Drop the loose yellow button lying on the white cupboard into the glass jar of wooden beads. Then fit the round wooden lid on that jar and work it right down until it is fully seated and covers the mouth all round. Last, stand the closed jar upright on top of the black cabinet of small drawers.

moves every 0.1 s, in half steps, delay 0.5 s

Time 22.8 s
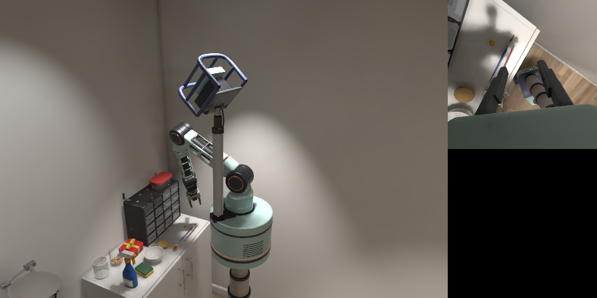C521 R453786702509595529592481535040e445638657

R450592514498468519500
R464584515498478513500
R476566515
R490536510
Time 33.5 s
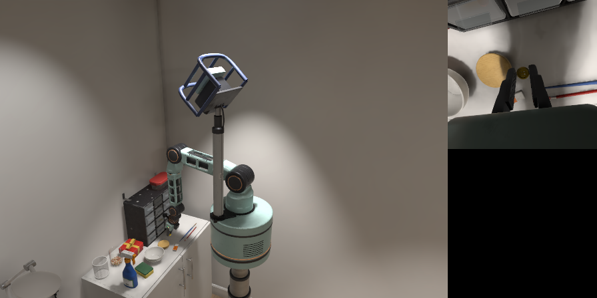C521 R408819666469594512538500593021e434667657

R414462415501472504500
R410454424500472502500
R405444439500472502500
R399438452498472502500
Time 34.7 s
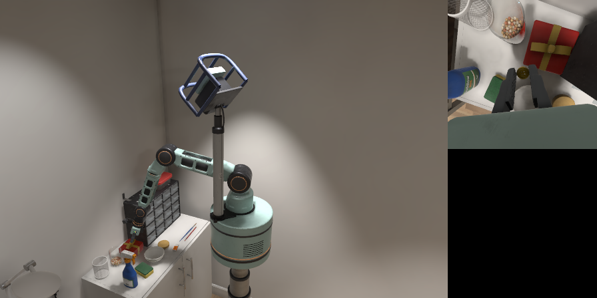C521 R359797623463593495487500599021e427659629

hold
R500498500
hold
R500502500
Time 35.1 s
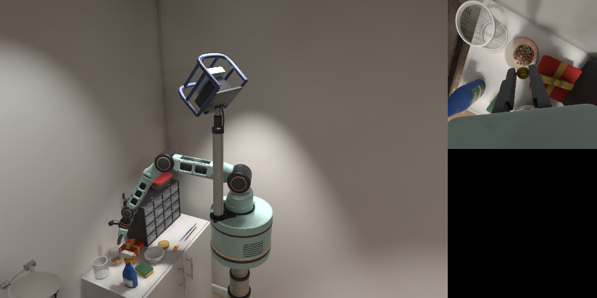C521 R345799619463592491476500597021e425670629

R505514503
R509528506
R510546508
R507556507
R500552502
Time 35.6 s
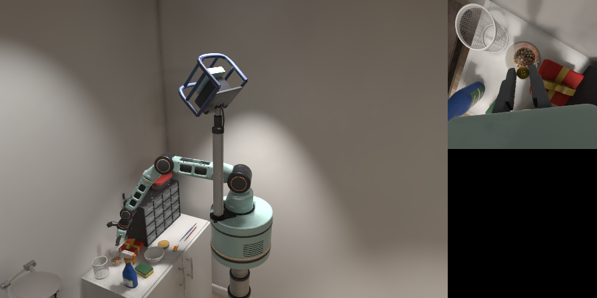C521 R344800618462592491476500597021e425670629

R494540499
R494522499
hold
hold
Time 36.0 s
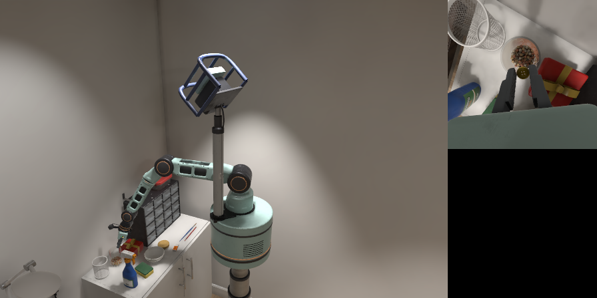C521 R345807620463592491476500597021e424676630

hold
hold
hold
hold
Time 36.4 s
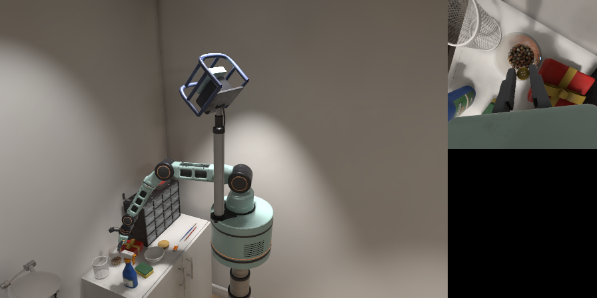C521 R344810620462592492476499597021e424680629

hold
R502504498
R499490496
R490480492
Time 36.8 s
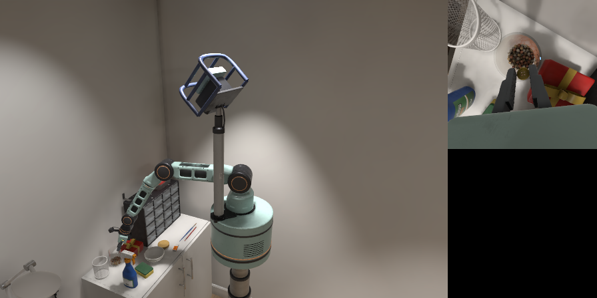C521 R344810620462592492476499597021e424680629

R482478489
R475490488
R477512488
R482526489
R489530494
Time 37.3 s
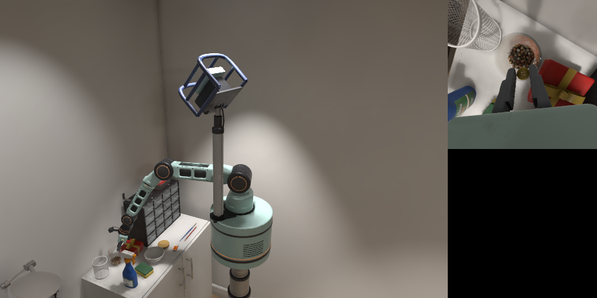C521 R344809620462592491476500597021e424678630

R496522499
hold
hold
hold
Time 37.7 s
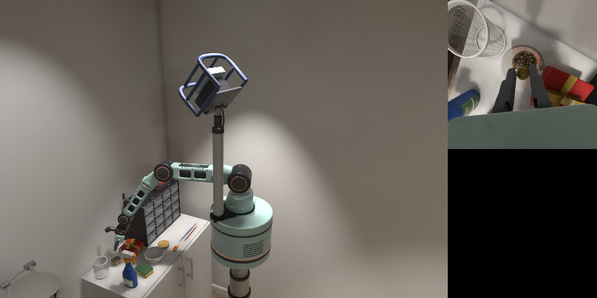C521 R340810617463592491476500597021e424682627

hold
hold
R500498500500500500511
hold
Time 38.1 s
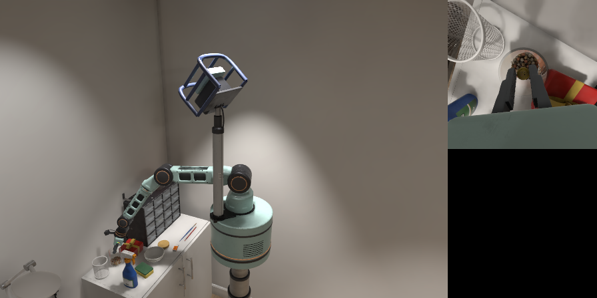C521 R339813617462592491476500597021e423686627

hold
hold
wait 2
R502486500
R502464500500502500500
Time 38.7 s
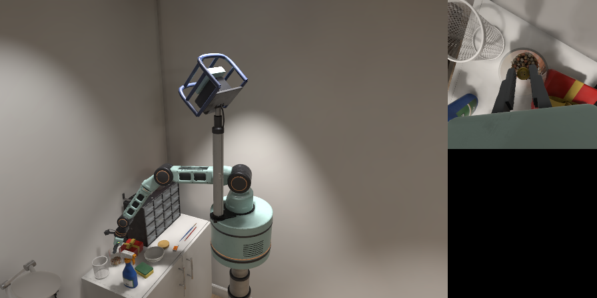C521 R339813617462592491476500597032e423686627

R513434504500504500500
R532412508500506498500
R562412516500506498540
R590430525500508498540
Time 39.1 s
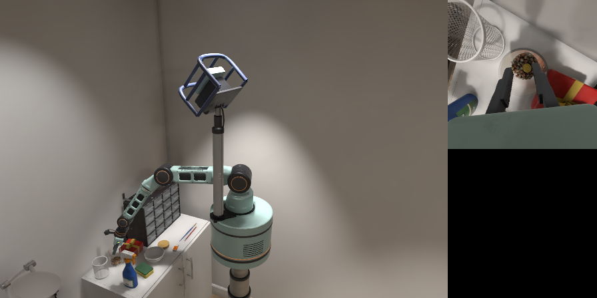C521 R339812617463592491476500597032e423685627

R614458533500510498540
R623480535500510498540
R625496537500510498525
R626502539500510498500
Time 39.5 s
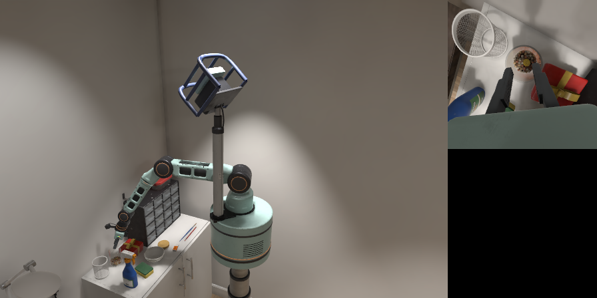C521 R344798619462592492479500598032e425668628

R625506545500510498500
R620506552500512498500
R612510564500514498500
R601510578502516498500
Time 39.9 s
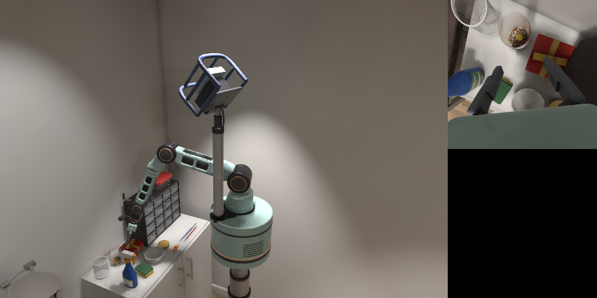C521 R365793625462592494485500599072e430652633

R586526589501518496500
R573546592499518496500
R558574576500516498500
R541596553500510500500
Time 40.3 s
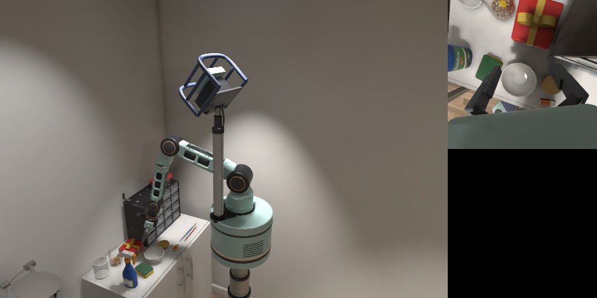C521 R387794635463593497493501600080e434647642

R528598529500506500500
R519582515
R512554508500502500500
R507526503
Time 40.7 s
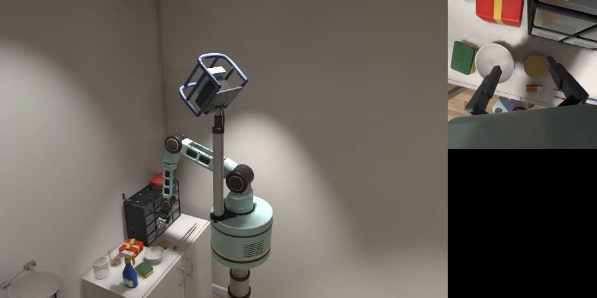C521 R402804653464593501505500600080e437652655

hold
hold
hold
R500510498
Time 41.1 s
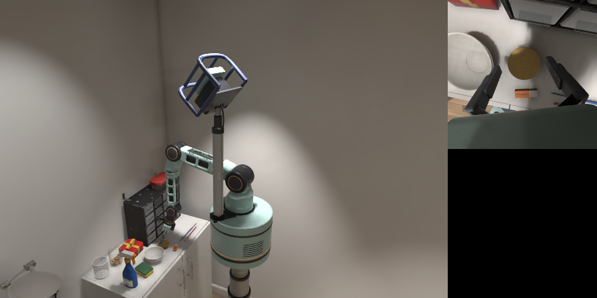C521 R405817656464593502506501600080e435667661

R497522494
R497528494
R498526498
R500524500
R502524500
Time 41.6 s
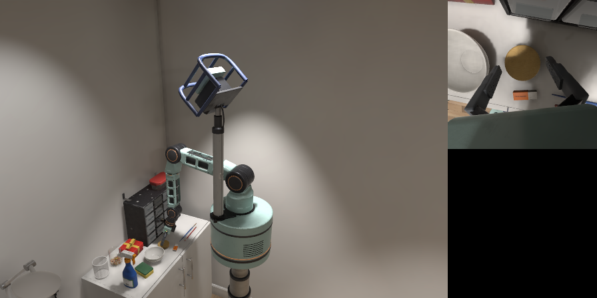C521 R405819656464593502507501600080e435668661

hold
R500506500
R500500500
R500500500500500500460
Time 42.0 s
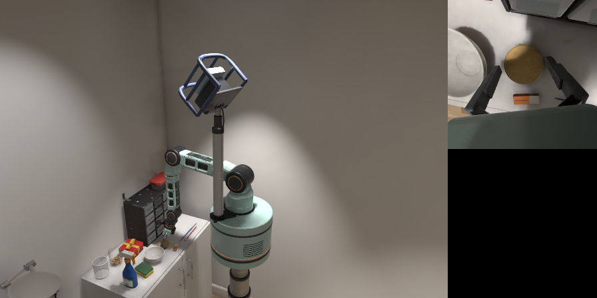C521 R405824655464593502507501600080e434674661

R500500500500500500460
R500498500500500500460
hold
R500498500500500500490
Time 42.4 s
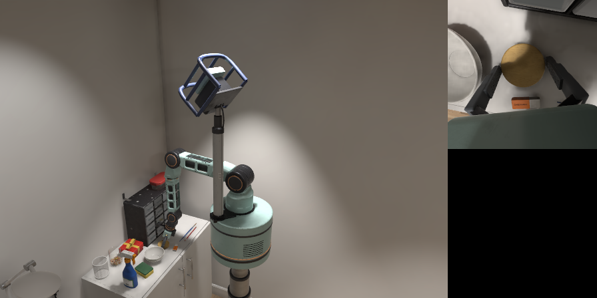C521 R405826655464593502507501600080e434676661

R500500500500500500490
R500500500500500500490
hold
hold
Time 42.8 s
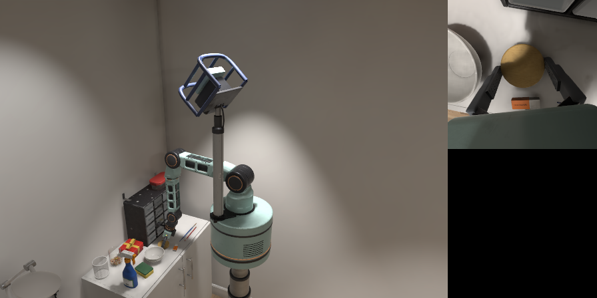C521 R405826655464593502507501600074e434676661

hold
hold
R502478498
R502456498
R500424498500498500500
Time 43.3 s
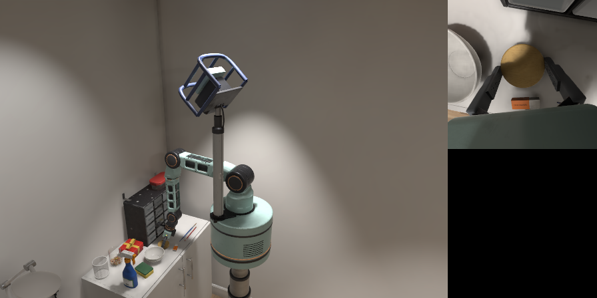C521 R405826655465593502507501600073e434676661

R499406494
R497392486500494500500
R496392470500492500500
R493410440500488500500
R484434416500486500500
R463464403500484500500
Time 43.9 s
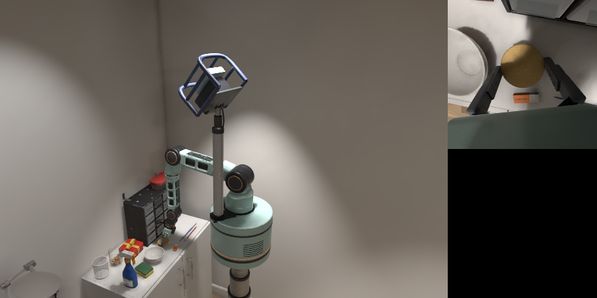C521 R405817655464593502506501600073e436664660

R437484408500484500500
R412496425500486500500
R397498440500488498500
R389498454500490500500
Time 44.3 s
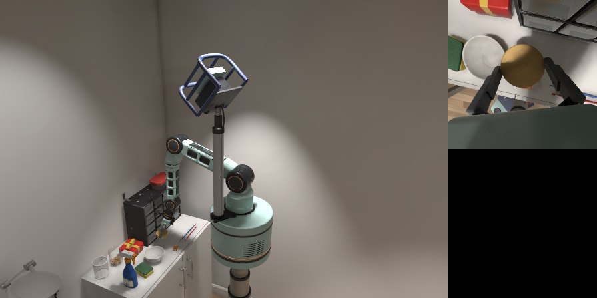C521 R404799648464593500501501600073e437648652

R385496463500492500500
R384496469500492502500
R383498474500492500500
R383500474500492500500
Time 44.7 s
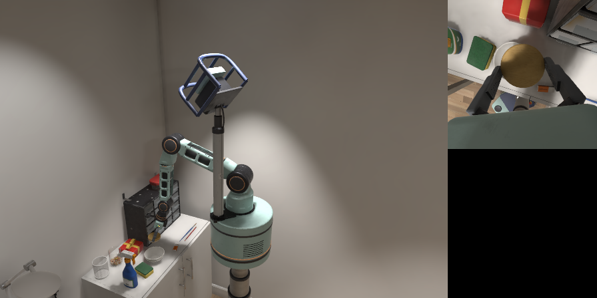C521 R392796632465593496491500600073e433647639

R383500476500492500500
R385504475500492502500
R394508478500492502500
R423520482500494502500
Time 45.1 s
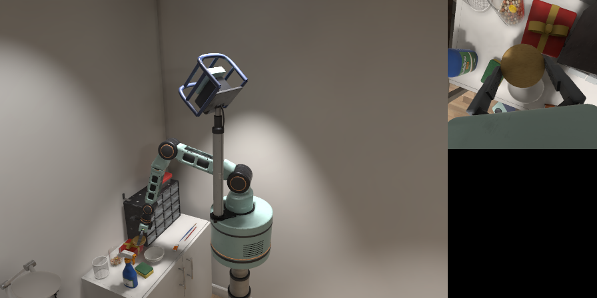C521 R368795624465594494485501599073e429653632

R451524489500496502500
R481520496
hold
hold
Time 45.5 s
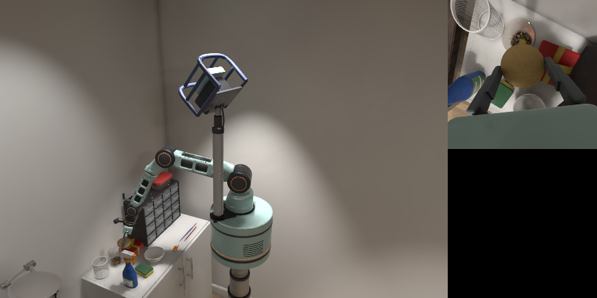C521 R349796620466594493480500598073e426665628

R500498500
hold
hold
hold
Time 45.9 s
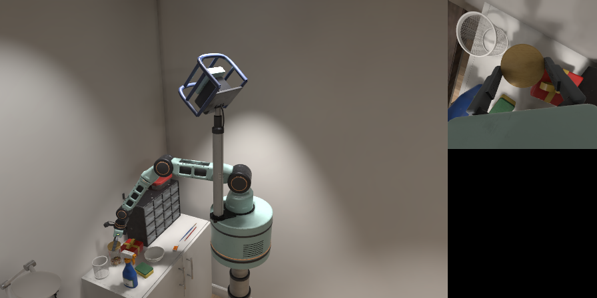C521 R341800618466594492478500597073e424673626

hold
hold
R500500500
R500504498
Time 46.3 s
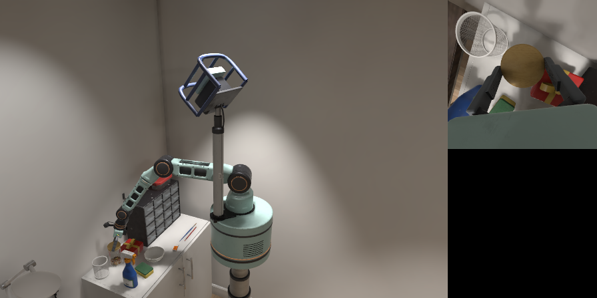C521 R341800618465593492478500597073e424673626

R502510498
R502512500
R502512500
R500512500
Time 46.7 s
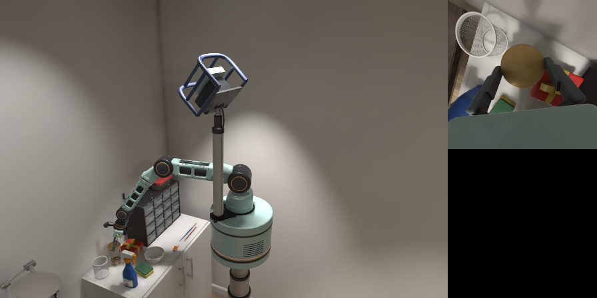C521 R341800618465593492478500597073e424673626

R500512500
R500512500
R500512500
R502512500
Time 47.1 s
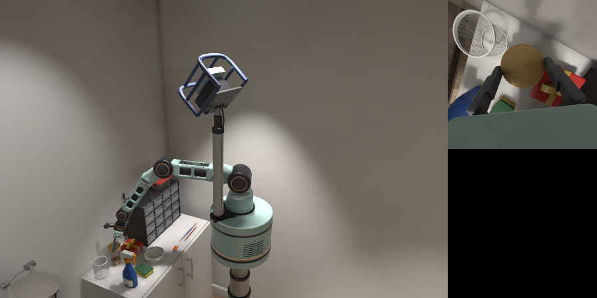C521 R341802618465593492478500597073e424675626

R502512500
R502514500
R502518500
R500500500500500500500
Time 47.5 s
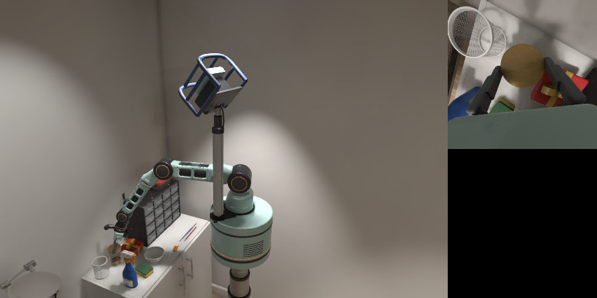C521 R341805618465594492478500597073e424677626

hold
hold
hold
hold
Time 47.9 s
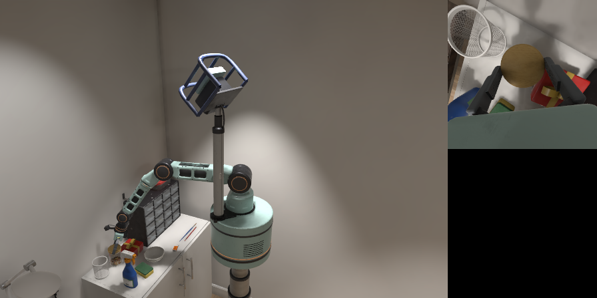C521 R341805618465593492478500597073e424678626

hold
R502502500
hold
R502498500
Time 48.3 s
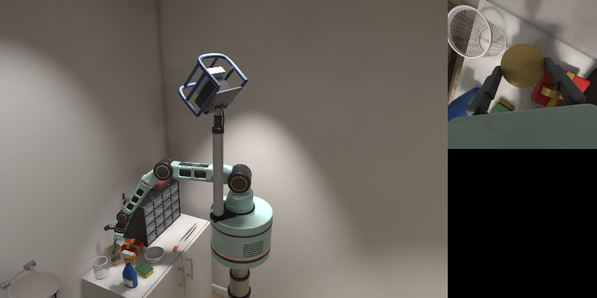C521 R341805618465593492478500597073e424678627

R502492500
R500490500
R500486500
R500488498500500500500
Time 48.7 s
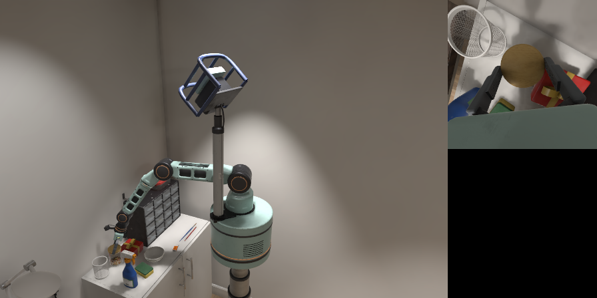C521 R341805618465593492478500597073e424678627

hold
R500496500
hold
hold
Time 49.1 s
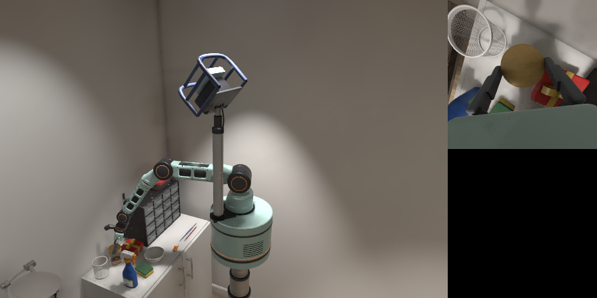C521 R341804618465593492478500597073e424677626

hold
hold
hold
hold
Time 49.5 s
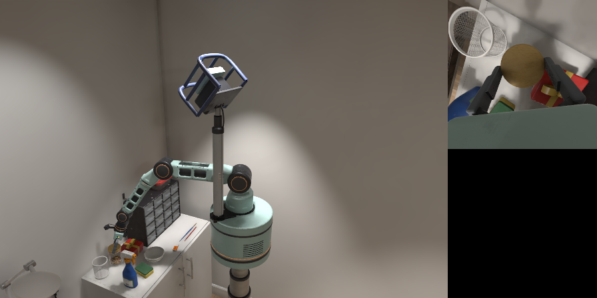C521 R341804618465593492478500597073e424676626

R500502500
R500508500500500500510
hold
R502502498
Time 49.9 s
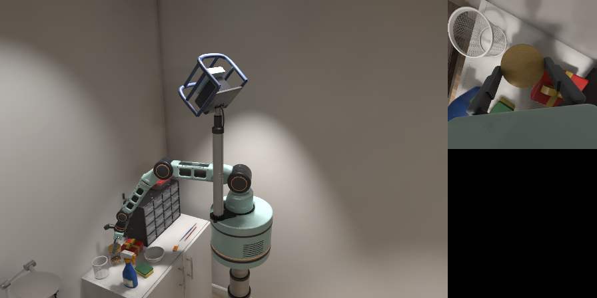C521 R341804618465593492478500597073e424676626

hold
R504502499
R500516500500498502500
R500530502499498506500
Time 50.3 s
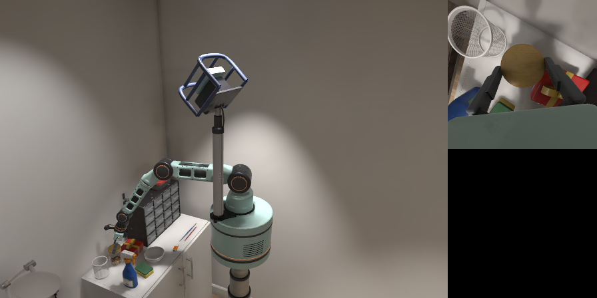C521 R341805618465593492478500598074e424678626

R502544500498498509500
R502548502498500511500
R502546502498500511500
R502536500498500509500
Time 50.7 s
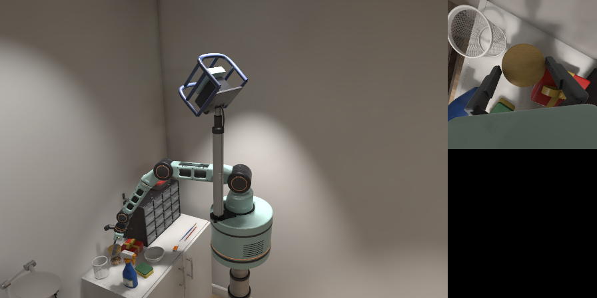C521 R341806618465593492477500597080e424678626

R502522500
hold
R500500500500500502500
R500498500500500502460
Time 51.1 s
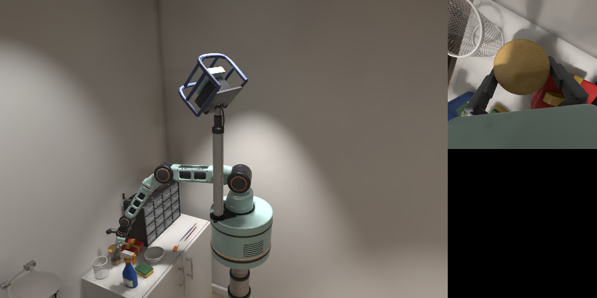C521 R341815618459591490477500597080e424685629

R500498500500500500460
R502500500500500500460
R502500500500500500460
R502500500500500500490
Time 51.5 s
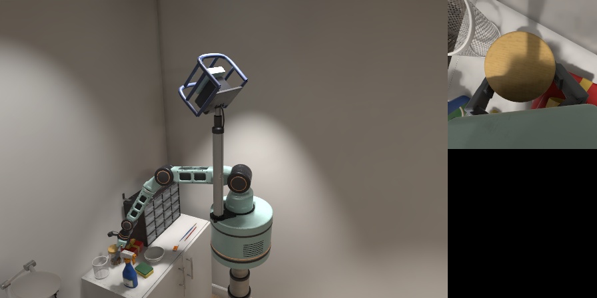C521 R341817618458590490477500597080e424688630

R500500500500500500490
R500500500500500500490
hold
hold
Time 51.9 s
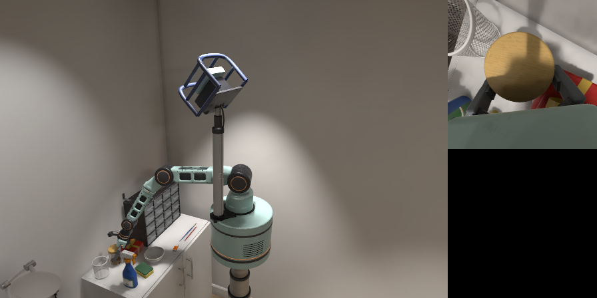C521 R341817618457590490477500597073e424688630

hold
hold
hold
hold
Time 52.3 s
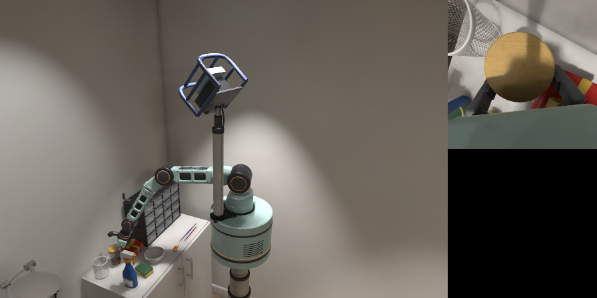C521 R341817618457590489477501597073e424688631

R502480500
R502456500
R498420498
R500394500500502500500
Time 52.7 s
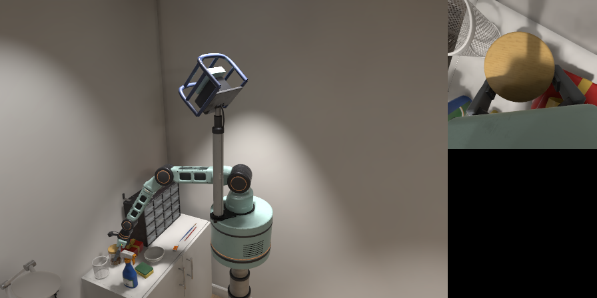C521 R341817618457590489477501597073e424688631

R500380500
R500374500500502500500
R500374500500502500500
R500372500
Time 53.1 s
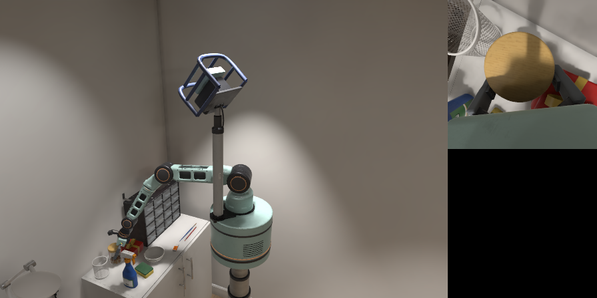C521 R341811618457590490477500597073e424681631

R500372500500502500500
R500372500500502500500
R500372498500504500500
R502372500
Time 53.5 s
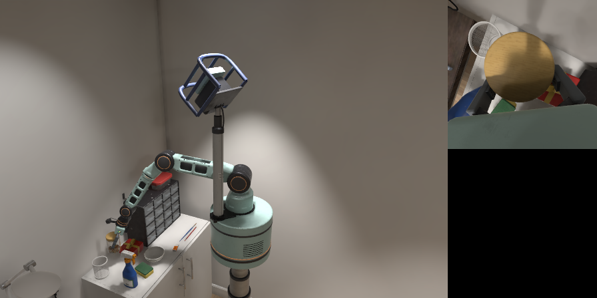C521 R341789618457590490478500598073e427661630

R503374506500504500500
R509376515500506500500
R517384535500512500500
R529394554500516500500
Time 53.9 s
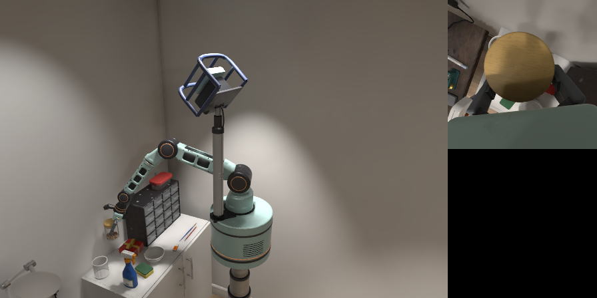C521 R341766618457590491480500598073e433644628

R539418578500522500500
R549440596500524500500
R555466607500528500500
R557482613500528500500
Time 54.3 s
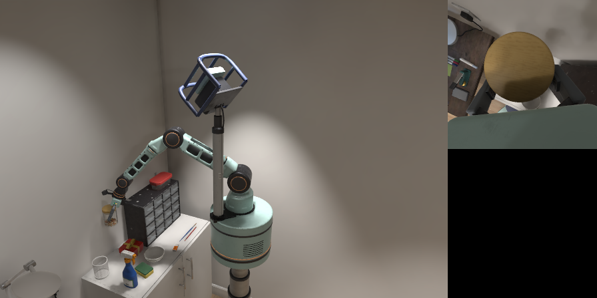C521 R342743620457590493484500599073e441628627

R558492613500530500500
R558496613500530500500
R558496613502530502500
R560500613502528500500
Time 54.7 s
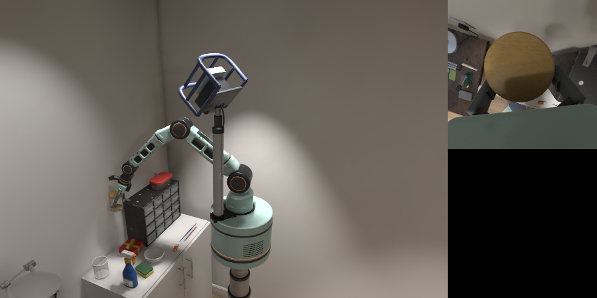C521 R350731637456590499499500600073e450618631

R558502613500528500500
R558508609500528500500
R550520592500526500500
R538526570500522500500
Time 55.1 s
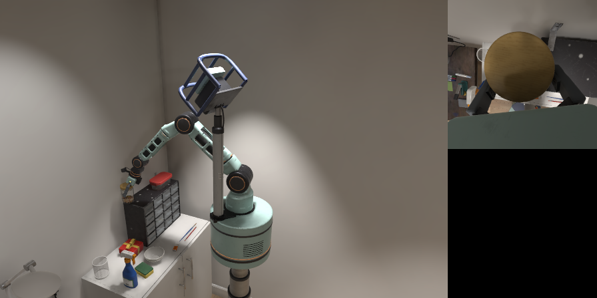C521 R361731658457590508518500598073e456614637

R522534541500516500500
R512534520502510500500
R505524505
hold
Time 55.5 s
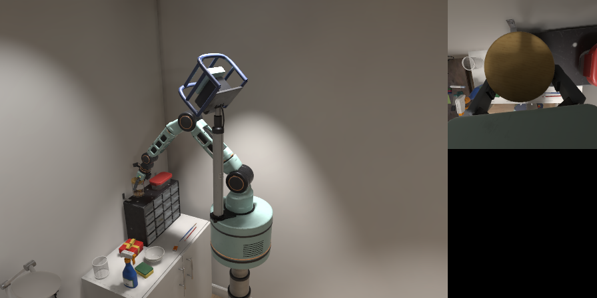C521 R371732678459590515535500594073e459613643

hold
hold
hold
hold
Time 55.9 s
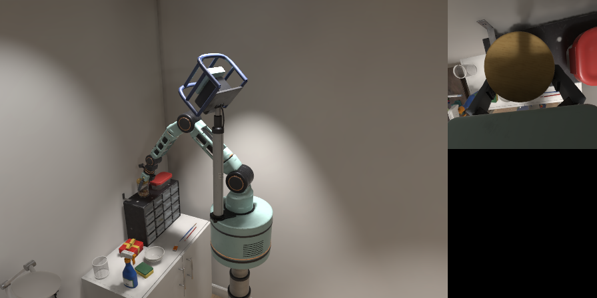C521 R374739684461590519542500591073e456616644

hold
hold
hold
hold
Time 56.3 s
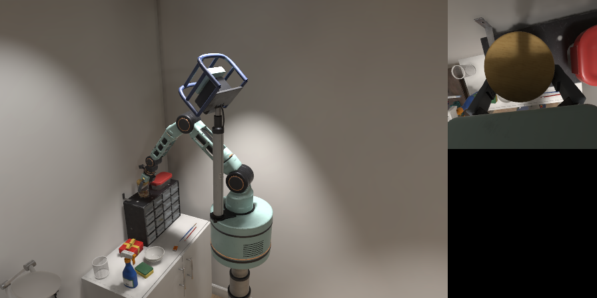C521 R374739684461590519542500591073e456616644

hold
hold
R502502498
R502506498
